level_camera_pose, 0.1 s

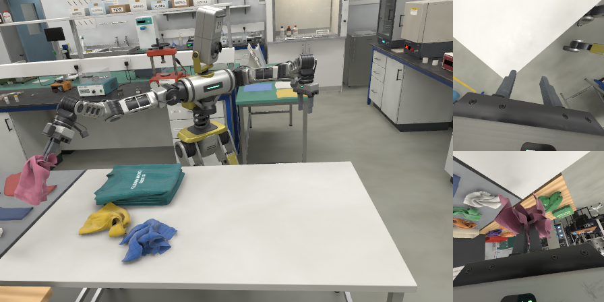R -671 454 1026, -41 71 -58, 82 0 -58, 6. L 311 479 1401, 0 100 0, -50 0 87, 50. Base. Camera 1571, -4 42 91, 100 8 0
R332613506459571442582500442006 L578620600500600500450500587050 B500500500

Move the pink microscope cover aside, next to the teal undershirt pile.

R333613507459571443581499442007
